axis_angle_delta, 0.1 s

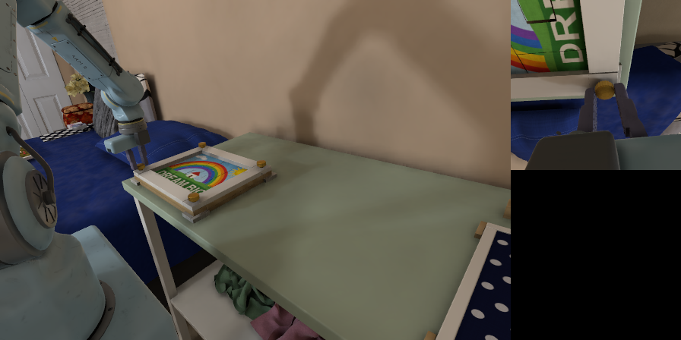R 371 382 57, 0 0 -100, -99 -15 0, 23. Base. Camera 106 -381 341, 60 67 -42, 71 -70 -10

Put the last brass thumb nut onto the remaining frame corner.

position: -0.1 -0.6 0.0; rotation: 0.00 0.00 -1.00 28.5; gripper: 1.9
base: 0.0 0.0 0.0
